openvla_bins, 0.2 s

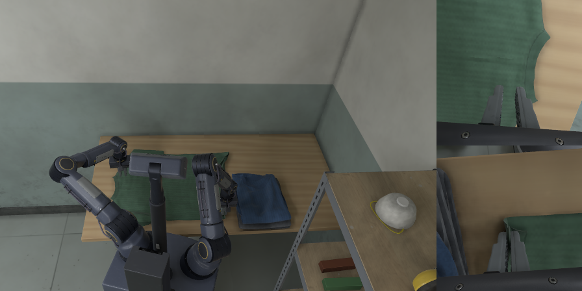R 32 351 1903, -8 71 70, -99 3 -15, 4. L -506 149 1918, -8 68 72, -99 4 -15, 16. Base. Camera 1603, 8 -71 -70

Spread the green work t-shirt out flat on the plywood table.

128 128 128 128 128 128 0 112 146 140 124 129 129 36 128 128 128
